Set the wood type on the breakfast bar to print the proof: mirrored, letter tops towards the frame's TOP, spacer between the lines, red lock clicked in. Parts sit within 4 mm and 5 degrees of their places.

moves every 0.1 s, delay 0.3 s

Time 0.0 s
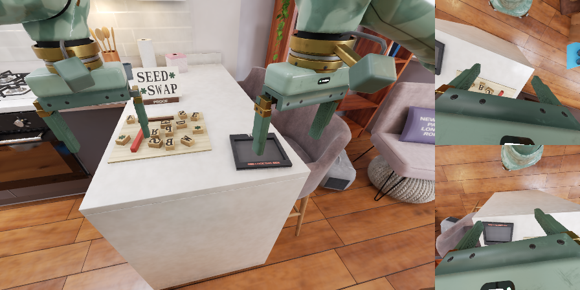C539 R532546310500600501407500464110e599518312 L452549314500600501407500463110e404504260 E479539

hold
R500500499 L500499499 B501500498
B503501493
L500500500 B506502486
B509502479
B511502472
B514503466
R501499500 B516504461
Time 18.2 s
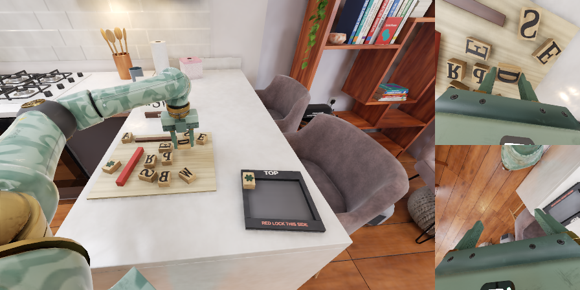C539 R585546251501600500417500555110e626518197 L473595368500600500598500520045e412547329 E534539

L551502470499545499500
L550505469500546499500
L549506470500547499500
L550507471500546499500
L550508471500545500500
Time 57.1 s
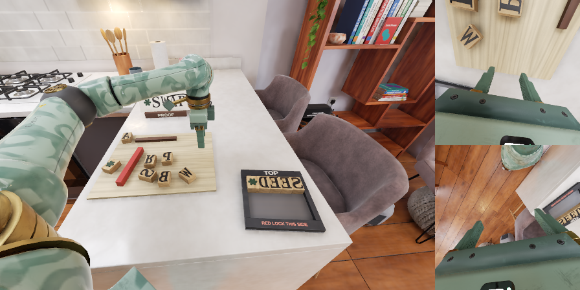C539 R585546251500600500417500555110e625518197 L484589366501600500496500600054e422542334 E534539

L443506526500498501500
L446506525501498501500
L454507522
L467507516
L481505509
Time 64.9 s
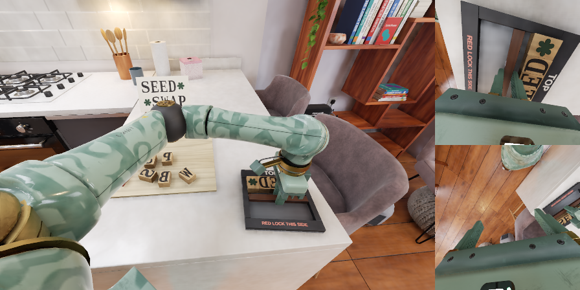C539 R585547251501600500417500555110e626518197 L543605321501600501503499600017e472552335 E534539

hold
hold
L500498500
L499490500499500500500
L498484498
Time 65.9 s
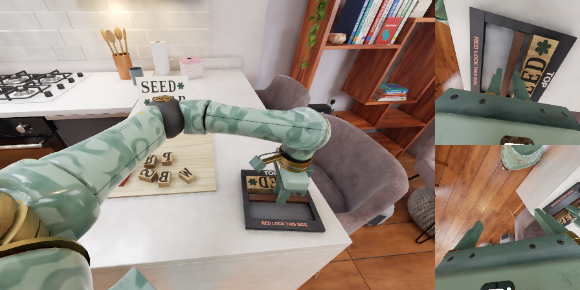C539 R585547251501600500417500555110e626518197 L542600316500600500503500600023e473548335 E534539

L500513500
L500508504
L500502508
L500500510
L500499510
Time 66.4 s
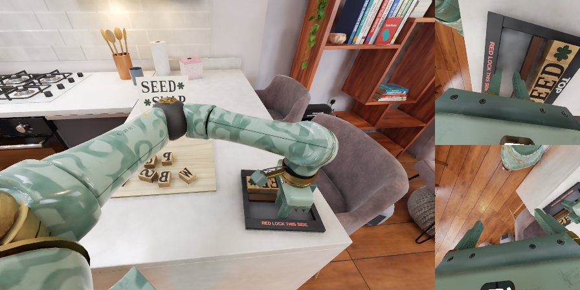C539 R585547251501600500417500555110e626518197 L542604312500600500503500600023e474550335 E534539

L500497504
L500494497
L500486496
L499480497
L499486499
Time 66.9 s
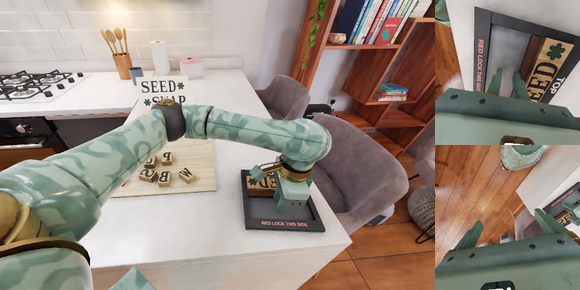C539 R585547251501600500417500555110e625518197 L543605316500600500503500600023e473551335 E534539

hold
L500499500
hold
hold
hold
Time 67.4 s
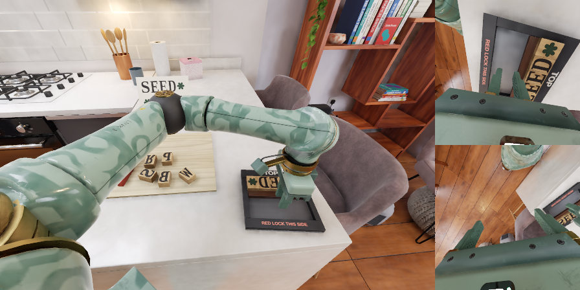C539 R585547251501600500417500555110e625518197 L542598315500600500503500600023e473546335 E534539

L492490504500500500530
L482482509e481491506
L465482517500499500500e464493509
L451487525500498500500
L444492529500497500500
L441496530500497500500
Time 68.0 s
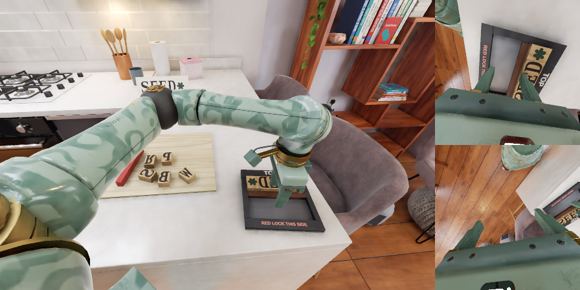C539 R585546251500600500417500555110e625518197 L534593319500600500503500600053e464543338 E534539

L441498530500497501500
L441499530500497501500
L441500530500496501500
L440501530500496501500
L441502530500497501500
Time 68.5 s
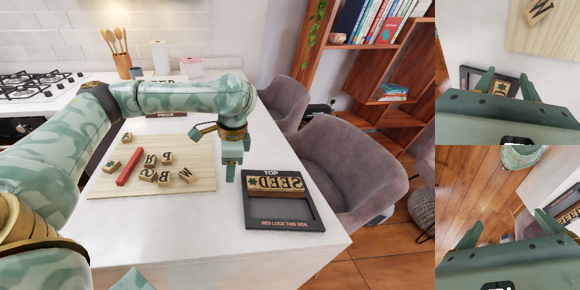C539 R585546251500600500417500555110e625518197 L506590334501600500498500600053e437542338 E534539

L441503531500497501500
L443503530500497501500
L447503527500497500500
L459505521
L472505514500499501500
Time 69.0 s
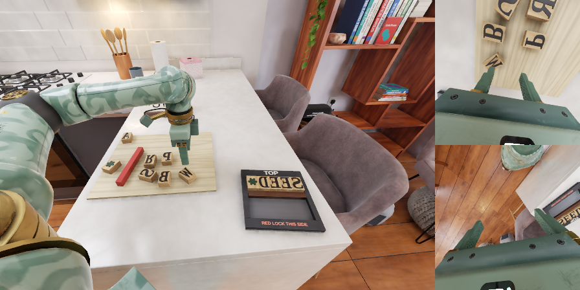C539 R585546251500600500417500555110e626518197 L473591351500600500491500600053e408543327 E534539

L486503507
hold
hold
hold
hold
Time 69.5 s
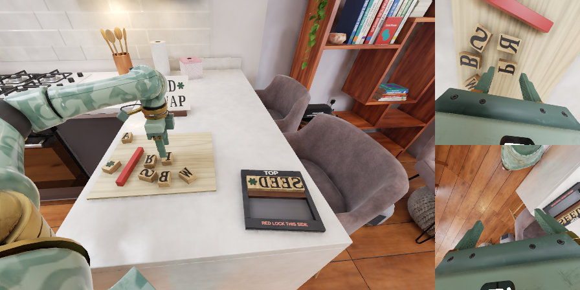C539 R585546251500600500417500555110e625518197 L457593359500600500489500599053e397543319 E534539

hold
hold
L501499499
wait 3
L500506499
L501512499500499500500
L501514499
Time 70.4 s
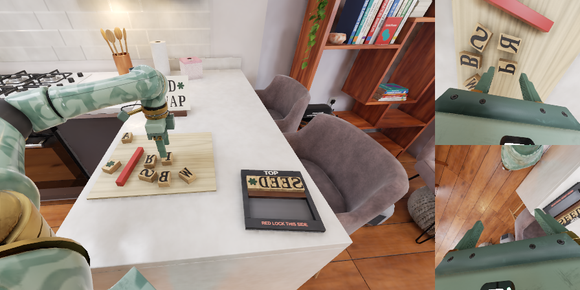C539 R585546251501600500417500555110e625518197 L457593359500600500489500599053e397543319 E534539

L500514499
L500511499
L500509499
L500505500
hold
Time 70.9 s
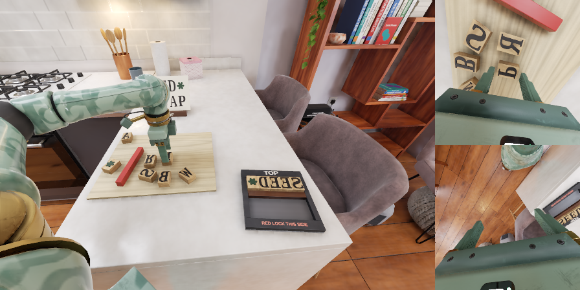C539 R585546251501600500417500555110e625518197 L458600358500600500488500599053e397544319 E534539

hold
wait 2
L499499499500500500460
L499499499500500500460
L500500500500500500460
L500500500500500500490
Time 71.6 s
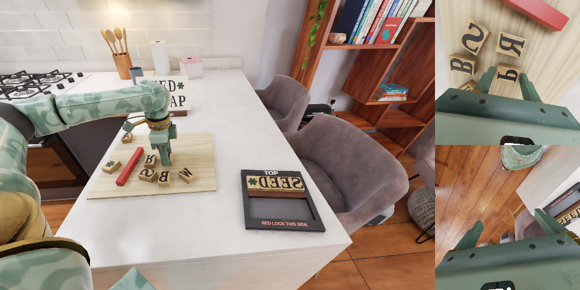C539 R585546251501600500417500555110e625518197 L458601358500600500488500599053e397544319 E534539

L500498499500500500490
L501487499501500500490
L504473497
L515462491500501500500
L527459483
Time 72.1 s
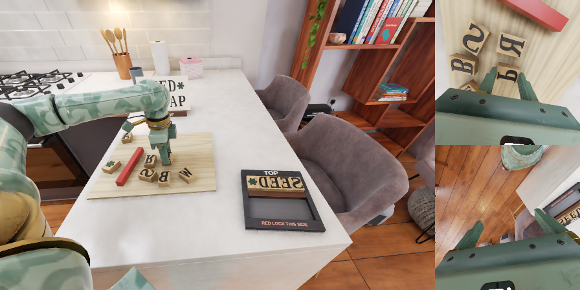C539 R585546251501600500417500555110e625518197 L458600358500600500488500599045e397544319 E534539

L540470475500502500500
L550485469500503500500
L554496466499504500500
L554502466499504499500
L554506466500504499500
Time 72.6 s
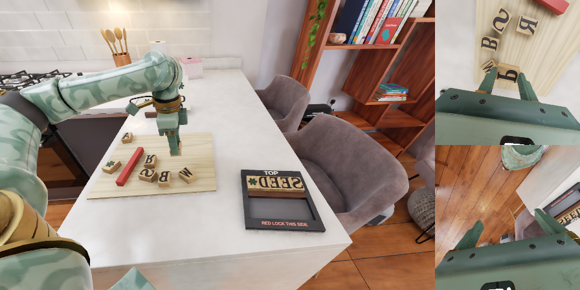C539 R585546251501600500417500555110e626518197 L472583349500600501490499600045e403541324 E534539

L554507465500504499500
L554508465500504499500
L554510466500504499500
L551512468500504499500
L547514470500503499500
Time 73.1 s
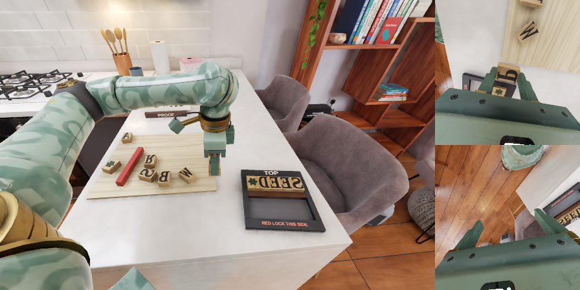C539 R585546251501600500417500555110e625518197 L505586329500600501499499600045e434541338 E534539

L535516477
L521515486
L509509494
L503503498
hold
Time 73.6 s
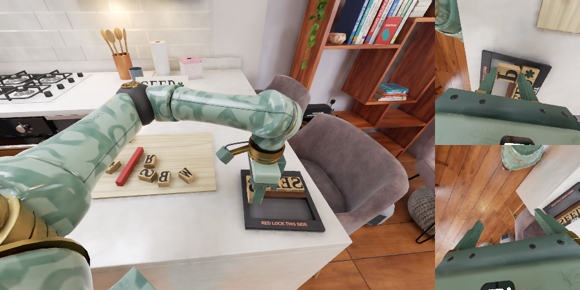C539 R585546251501600500417500555110e625518197 L526593316500600501503499600045e458544339 E534539

hold
L499501500
L499504501
L499510500
L499514500
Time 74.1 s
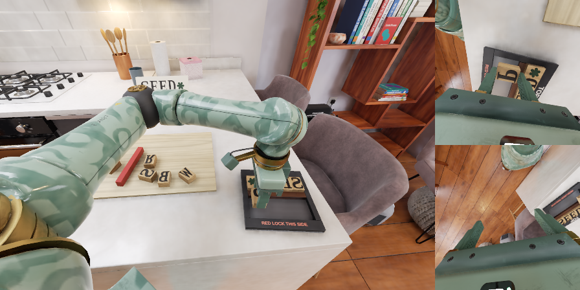C539 R585546251501600500417500555110e625518197 L527594315501600501503499600044e459545339 E534539

L500513500
L499510500
L498507501
L497505503
L497502503
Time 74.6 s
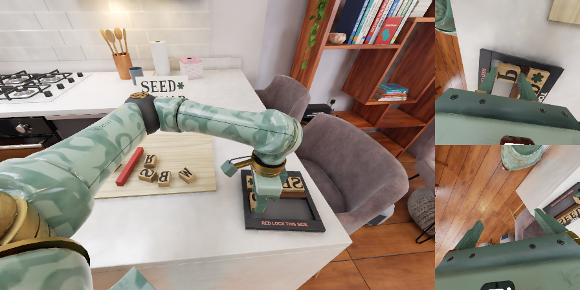C539 R585546251500600500417500555110e625518197 L527600316500600501503499600044e459548338 E534539

L498500501
hold
hold
L499500501500500500510
L499500501500500500509
L499500500
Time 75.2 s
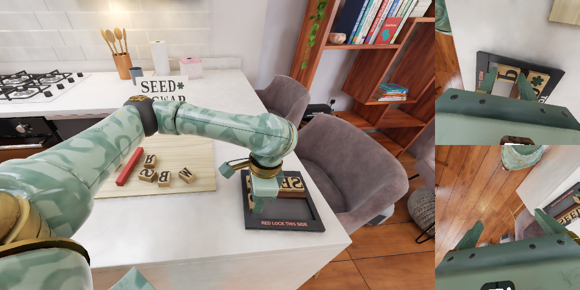C539 R585546251500600500417500555110e625518197 L526602316501600501503499600044e457550338 E534539

hold
L499493500e500499500
L497482502
L487473508
L474468516
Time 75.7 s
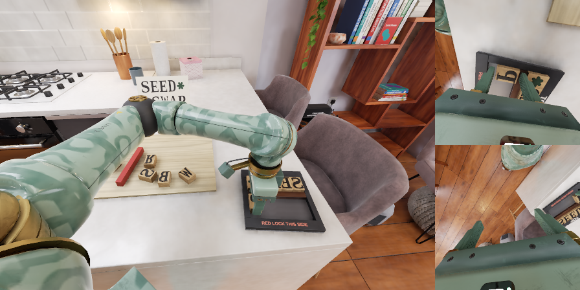C539 R585546251500600500417500555110e625518197 L526602316501600501503499600053e457550338 E534539

L462472523500499500500
L454481529500497501500
L450489532500497501500
L448495532500497501500
L447498532500497501500
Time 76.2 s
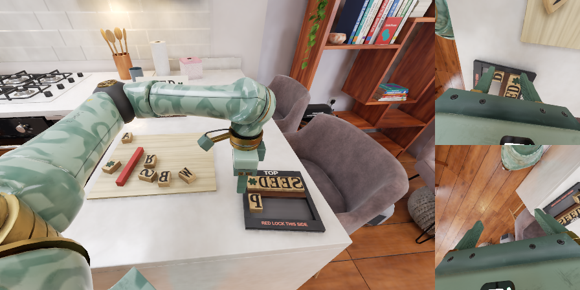C539 R585546251500600500417500555110e625518197 L513588325501600501502499600053e445542339 E534539

L447499533500496500500
L448501533500496500500
L448502532500496501500
L448503532500496501500
L448503533500496501500
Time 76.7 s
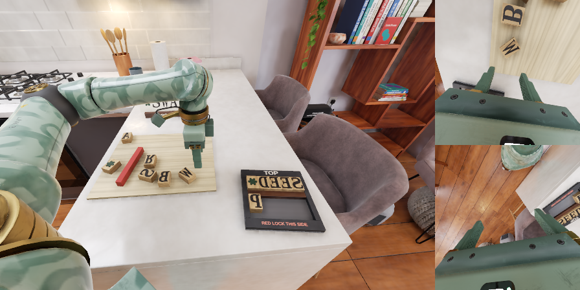C539 R585546251500600500417500555110e626518197 L485586343501600500495500600053e416541331 E534539

L448503533500496501500
L448504532500496501500
L448504532501496500500
L448504532501496500500
L449504532500497501500
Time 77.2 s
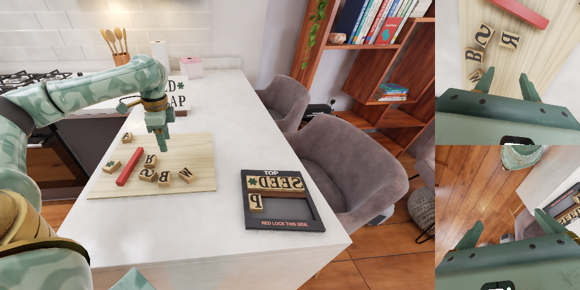C539 R585546251500600500417500555110e626518197 L456587361501600500488501599053e398542320 E534539

L449505533501497501500
L450506532501497501500
L452506530501497501500
L460505525
L472506518501499501500
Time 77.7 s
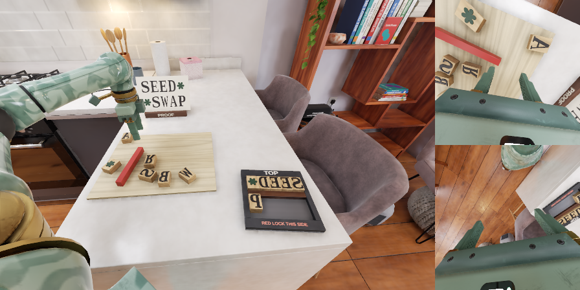C539 R585546251501600500417500555110e626518197 L424590380501600499481501598053e393542315 E534539

L484505511
L494502505
hold
hold
L500506499
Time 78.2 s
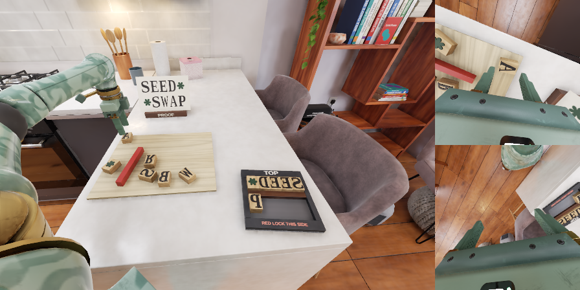C539 R585546251501600500417500555110e626518197 L411593388500600500479500598053e396543318 E534539

L500512499
L500514499
L500514499
L500512499
L500509499
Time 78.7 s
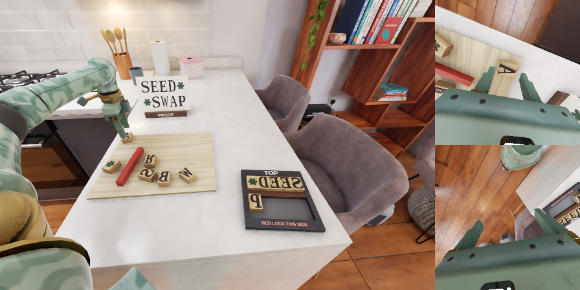C539 R585546251501600500417500555110e626518197 L411597388500600500479500598053e396544317 E534539

hold
L500501500
hold
hold
L499499499500500500460
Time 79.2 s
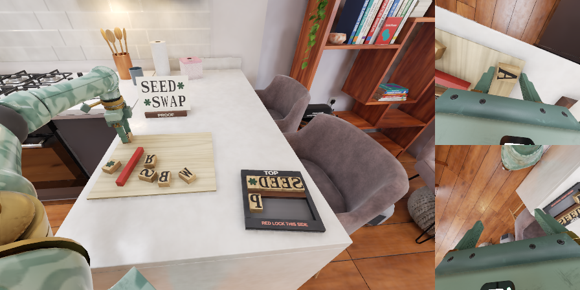C539 R585546251501600500417500555110e625518197 L411601388500600500479500598053e396544317 E534539

L499499499500500500460
L500499500500500500460
L500500500500500500490
L501498500500500500490
L502487498500500500490
L505475497
L513464491
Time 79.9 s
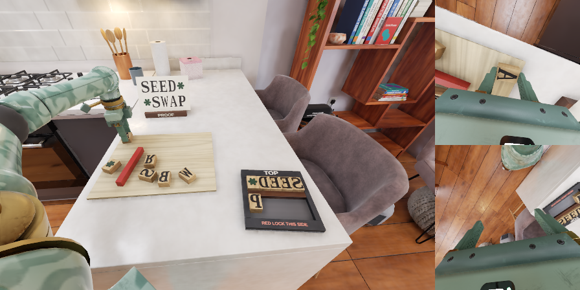C539 R585546251501600500417500555110e625518197 L410601388500600500479500598045e396544317 E534539

L525459485
L536465478499501500500
L545474473499502500500
L550483470499503499500
L552491469499503499500
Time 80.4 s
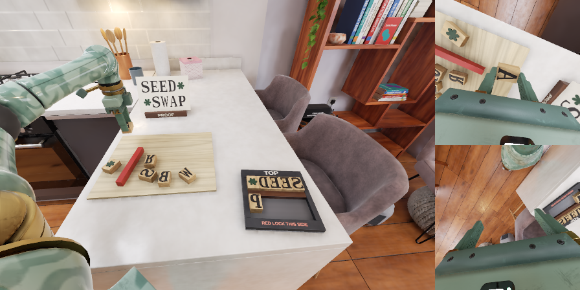C539 R585546251501600500417500555110e626518197 L421584382499600501479499598045e394541316 E534539

L553496468499503499500
L554499468499503499500
L554502467499503500500e515497514
L553503467499504500500e518498515
L553504468500504499500e524500518
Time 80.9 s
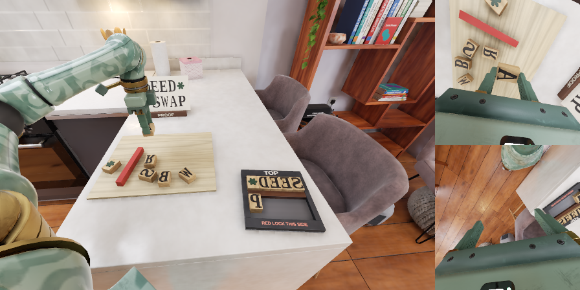C539 R585546251501600500417500555110e626518197 L450578365500600501485499599045e397541319 E534539

L553506468499504499500
L553506468499504499500
L554506468500503499500
L553506468500503500500
L552507467500504500500
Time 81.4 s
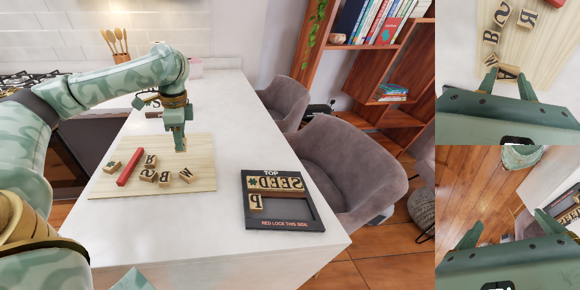C539 R585547251501600500417500555110e626518197 L479581348500600501492499600045e411541329 E534539

L553507468500504499500
L553508468499504499500
L552509468499503499500
L552510469500503499500
L549511470500503499500
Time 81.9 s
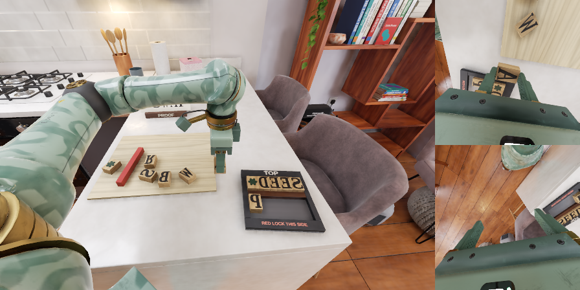C539 R585547251501600500417500555110e626518197 L508585331500600501499499600045e437541338 E534539

L544513473500502499500e549511496
L532515480500501499500
L520514488
L509508494
hold
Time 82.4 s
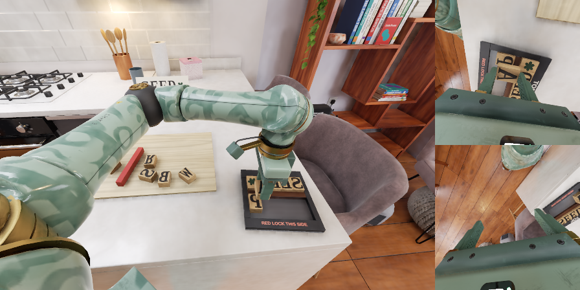C539 R585547251501600500417500555110e625518197 L531591317500600501503499600045e461543338 E534539

L500500499
L500500500
L500500500
L500502500
L499505500
L499509500
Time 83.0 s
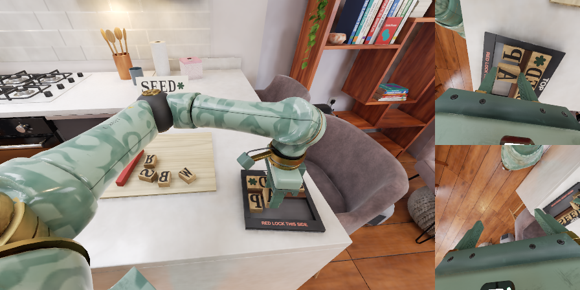C539 R585546251501600500417500555110e625518197 L535594315501600501503499600045e466546337 E534539

L500513499
L500513499
L499511500
L497507502
L496505503
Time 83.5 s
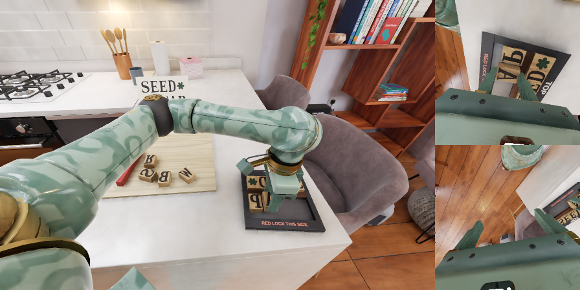C539 R585546251501600500417500555110e625518197 L535599315500600501503499600045e466549337 E534539

L498502502
L499500501
hold
hold
L499500501500500500510
L499500501500500500509
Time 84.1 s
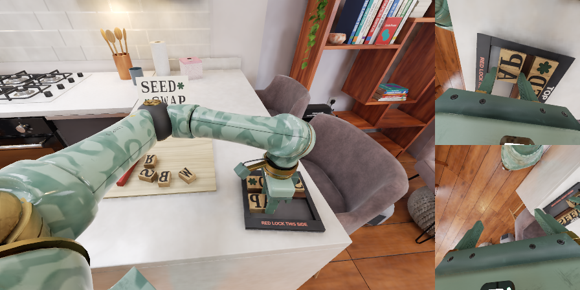C539 R585546251500600500417500555110e625518197 L534602316501600500503500600045e465552337 E534539

hold
L500499499
L499493499
L498483500
L490475504500497500500
